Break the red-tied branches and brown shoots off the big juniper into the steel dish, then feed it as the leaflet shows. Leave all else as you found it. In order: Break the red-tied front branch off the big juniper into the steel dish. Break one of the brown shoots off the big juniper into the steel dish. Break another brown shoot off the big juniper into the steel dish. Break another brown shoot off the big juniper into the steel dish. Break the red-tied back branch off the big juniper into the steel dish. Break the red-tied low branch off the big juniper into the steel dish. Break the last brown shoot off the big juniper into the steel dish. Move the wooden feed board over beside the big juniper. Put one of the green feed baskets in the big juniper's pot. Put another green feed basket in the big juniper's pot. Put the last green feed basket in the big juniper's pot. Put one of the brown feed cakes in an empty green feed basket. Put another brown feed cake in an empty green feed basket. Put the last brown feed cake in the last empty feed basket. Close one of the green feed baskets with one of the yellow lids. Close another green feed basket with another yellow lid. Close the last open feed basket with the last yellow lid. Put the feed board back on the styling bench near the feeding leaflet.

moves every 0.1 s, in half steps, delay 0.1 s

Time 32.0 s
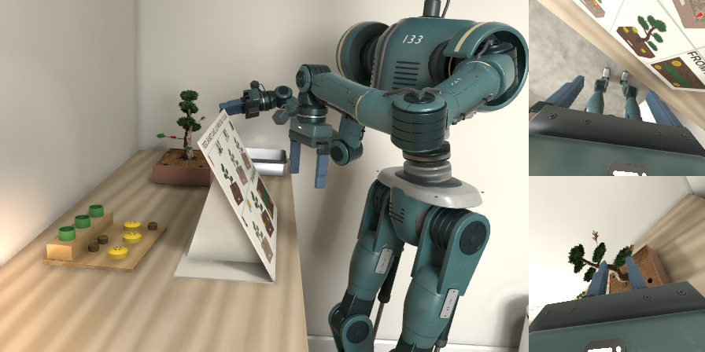C515 R465562682405520478497565576032e567585648 L527577527500600499460501592110e565532463

R445458487477510515500
R455474489486506509500
R469488492494504504500
R484496498497502501500
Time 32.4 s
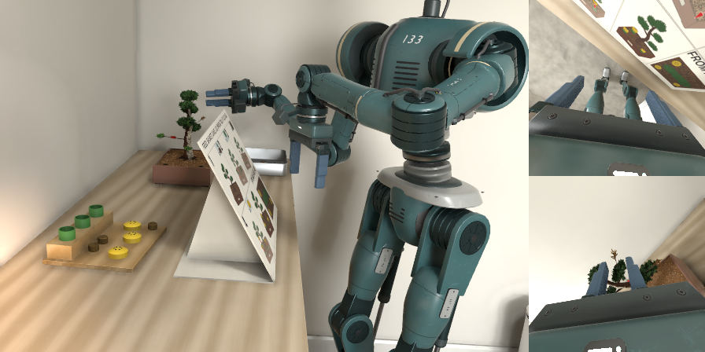C515 R454554679402508482494577563032e556585644 L527577527500600500460501592110e565532463

hold
hold
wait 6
R500502500
hold
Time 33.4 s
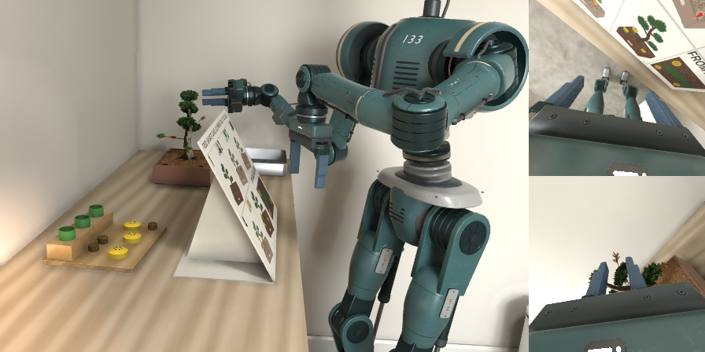C515 R453554679402507483494577563032e556585643 L527577527500600500460501592110e565532463

hold
hold
R494500500
R486500499
R475498497
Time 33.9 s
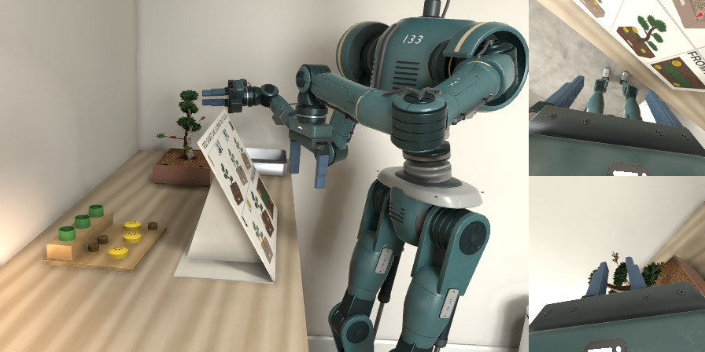C515 R452554679402507482495578563032e556585643 L527577527500600500460501592110e565532463

R467500496
R462502493e470492495
R462502493
R470502495
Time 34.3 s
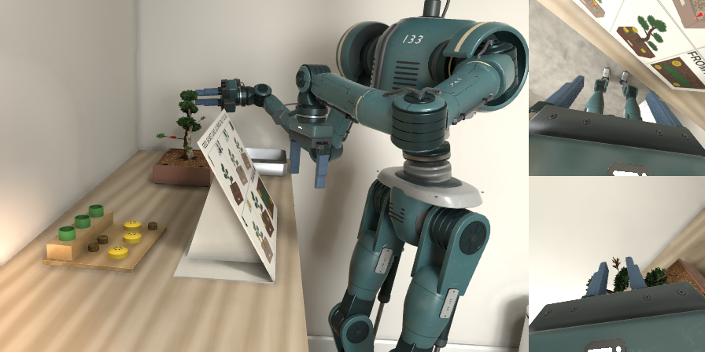C515 R446554678402507482494578563032e551583643 L527577527500600500460501592110e565532463

R480502496
hold
R497500501
hold
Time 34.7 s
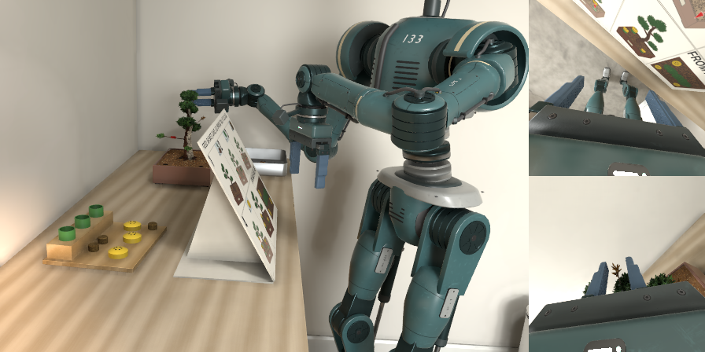C515 R441554677402507482494577563032e548582643 L527577527500600500460501592110e566532463

R500500500500500500468
hold
hold
hold
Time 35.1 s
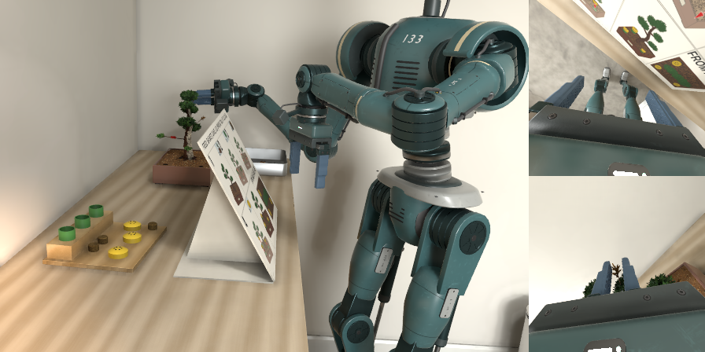C515 R441554677402507483494577563016e548582643 L527577527500600500460501592110e566532463

hold
hold
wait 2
R500498504
R503494510
